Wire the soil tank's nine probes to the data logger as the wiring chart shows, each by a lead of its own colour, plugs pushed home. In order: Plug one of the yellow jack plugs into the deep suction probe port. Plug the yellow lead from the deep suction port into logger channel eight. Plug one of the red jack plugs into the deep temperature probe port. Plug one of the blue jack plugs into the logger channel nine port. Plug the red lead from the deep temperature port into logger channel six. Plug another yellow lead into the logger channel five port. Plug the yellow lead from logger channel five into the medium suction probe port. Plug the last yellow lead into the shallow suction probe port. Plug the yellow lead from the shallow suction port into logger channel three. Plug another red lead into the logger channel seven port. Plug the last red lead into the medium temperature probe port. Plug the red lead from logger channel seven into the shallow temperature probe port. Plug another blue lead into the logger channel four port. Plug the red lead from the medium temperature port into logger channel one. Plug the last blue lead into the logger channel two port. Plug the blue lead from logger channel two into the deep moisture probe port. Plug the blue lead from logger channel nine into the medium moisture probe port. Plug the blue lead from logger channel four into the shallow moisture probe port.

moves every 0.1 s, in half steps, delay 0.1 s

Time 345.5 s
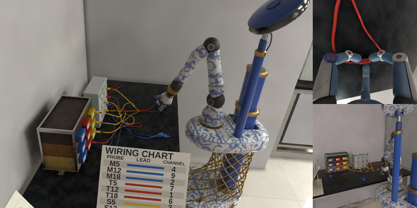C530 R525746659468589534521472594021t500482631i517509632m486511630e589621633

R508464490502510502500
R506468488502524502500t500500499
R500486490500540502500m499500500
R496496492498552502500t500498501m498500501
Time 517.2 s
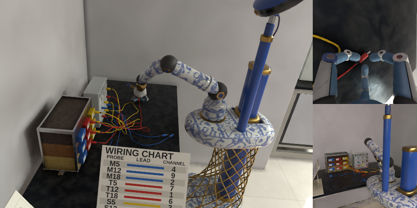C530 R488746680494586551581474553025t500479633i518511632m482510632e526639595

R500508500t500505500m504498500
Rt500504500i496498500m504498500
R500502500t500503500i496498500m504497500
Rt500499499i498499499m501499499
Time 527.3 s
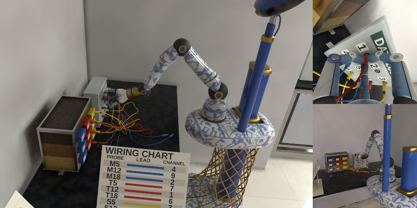C530 R437707606406534505488453588009t500489630i513507631m489505630e542618607

R464504500
R466504500
hold
Rt500510494i485492491m517493489
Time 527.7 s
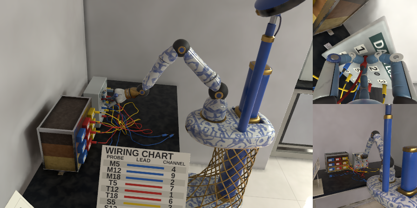C530 R435707606406533505488453588009t500489629i511506628m488504630e541619607

R482506500t500504498i495497498m507497497
R492506500t500499500i501500501m501500500
R498506500t500499500i501501501m500501500
R504504500t500498500i502501501m500501500
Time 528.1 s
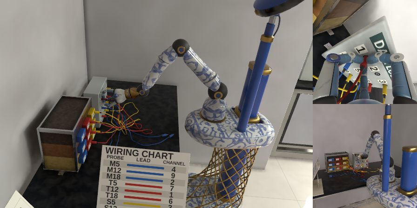C530 R435707606406533505488453588011t500487630i512507628m487504631e541619607

Rt500498500i502501501m499501500
Rt500497500i503501501m498501500
hold
Rt500498501m497502500
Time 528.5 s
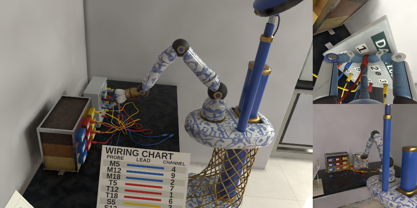C530 R435707605406534505488453588016t500485630i515508629m486506631e541619607

R504498500t500498501i501501501m497503500
R520490500t500498502i500501502m498503501
R538480500t500497501i501501502
R550464500t500498501i501501502
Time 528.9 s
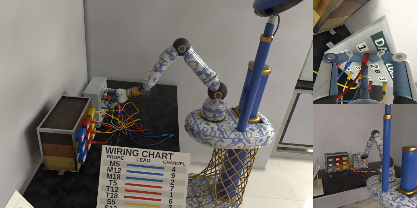C530 R438706605406534505488453587021t500482631i516509631m483509631e542617607

R552450496500498498500t500498501m499501501
R558440482500494486500i501501501
R562440466500488472500
R564452450502482458500
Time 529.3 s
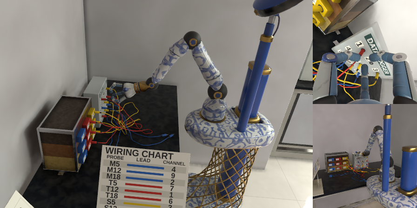C530 R450695602409540502482454587024t500480632i517510632m482510632e555607606

R562464440504478448500
R558472430508474444500
R554476422510470446500
R544486408512462454500
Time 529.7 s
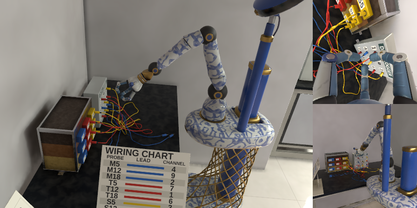C530 R464689586433573488448465578025t500480632i517510632m482510633e575597603

R529494396512454462500
R513506386510446472500
R501514378508440480500
R497518378508440486500
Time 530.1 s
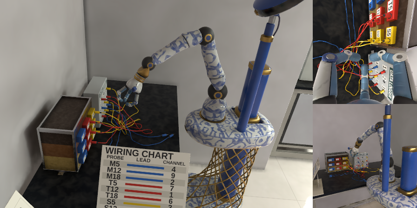C530 R469689565454586476421473555025t500480632i517510632m482510633e570599602

R497518376508440488500
R497518378510440490500
R495518378510440492500
R491524378510442494500
